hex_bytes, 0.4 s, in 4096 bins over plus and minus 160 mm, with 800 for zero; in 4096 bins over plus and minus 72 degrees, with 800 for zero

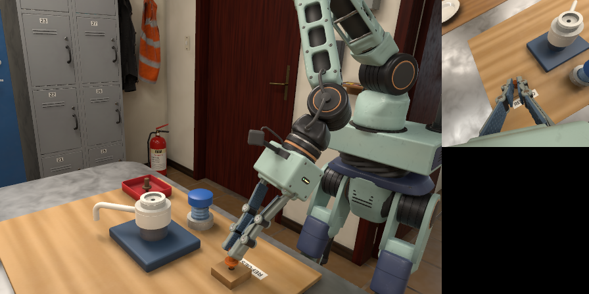R 40 334 491, -53 81 -26, -44 0 90, 11. Camera 408, 1 31 95, 100 -4 0

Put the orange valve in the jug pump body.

AB891958D7C3804856F4C
